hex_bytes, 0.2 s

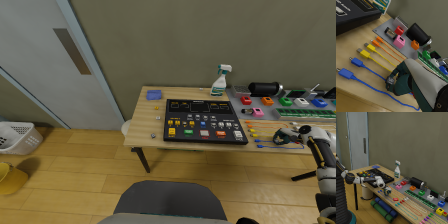R 655 634 331, 0 100 0, 9 0 100, 8, tips 15 30 125, 15 64 126, 7 43 74, -10 41 66, -21 39 60. Base. Camera 650, 0 75 67, 100 0 0

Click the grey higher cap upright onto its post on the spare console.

800800800800800800FFF80D8647E98117937E98057F97E18017FF7DC7FD7FF7EC800800800
